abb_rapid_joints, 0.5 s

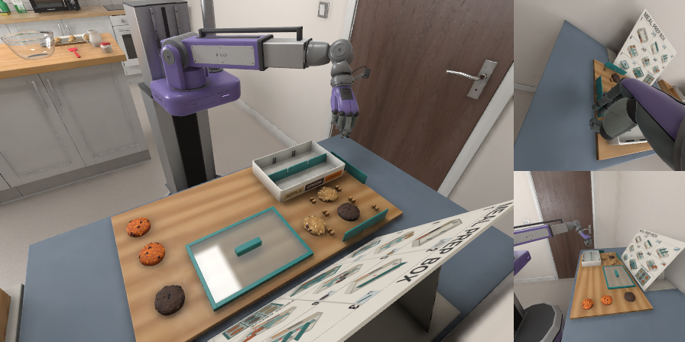R joints -27 96 118 -33 -77 62, 682 220 89, 0 -1 -100, 84 -55 0, 13, tips 15 33 122, 24 61 123, 6 62 123, -9 32 79, -18 32 70. Torso joints 612. Base. Camera 1093 -429 511, -62 47 -63, 60 80 0
MoveAbsJ [-26.8,95.6,117.8,-32.6,-77.5,62.1], vmax, fine, tool0;
g_MoveTo 13.1;
Set_thumb [15.2,33.2,121.8];
Set_index [24.1,61.2,122.6];
Set_middle [6.4,61.5,122.8];
Set_ring [-8.8,31.7,78.7];
Set_little [-18.2,32.4,70.4];
Set_torso [612.1];
Set_base [0.0,0.0,0.0];

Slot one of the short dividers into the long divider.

MoveAbsJ [-23.3,94.6,222.6,-37.0,-95.2,88.9], vmax, fine, tool0;
g_MoveTo 13.5;
Set_thumb [14.4,33.5,121.8];
Set_index [24.1,61.1,122.7];
Set_middle [6.4,61.6,122.6];
Set_ring [-8.8,31.5,78.1];
Set_little [-17.9,32.7,71.2];
Set_base [-0.1,0.3,0.0];
